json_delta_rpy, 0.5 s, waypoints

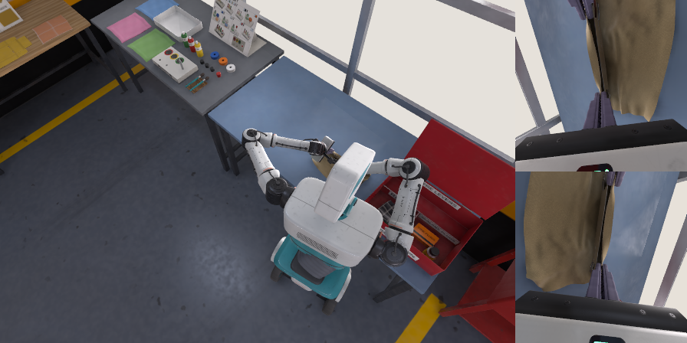R 484 14 53, 59 -14 -80, 78 -18 60, 3. L 518 188 57, 60 -14 -79, -77 19 -61, 3. Base. Camera -399 -61 1489, 37 32 -87, 54 -84 -8

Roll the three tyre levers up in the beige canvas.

{"right": {"position": {"x": -9.7, "y": 2.0, "z": -6.8}, "rotation": {"roll": -1.0, "pitch": -4.7, "yaw": 0.0}}, "left": {"position": {"x": -9.9, "y": 2.2, "z": -9.1}, "rotation": {"roll": -0.8, "pitch": -3.9, "yaw": 0.0}, "grip": 0.00}}
